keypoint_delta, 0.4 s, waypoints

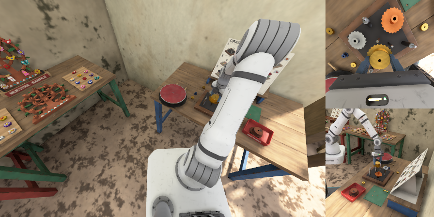R 389 611 540, 9 100 4, 43 0 -90, 57. Base. Camera 740, 0 81 58, 100 0 0

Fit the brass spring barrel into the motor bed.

R500512500506500491498501509 B500500500
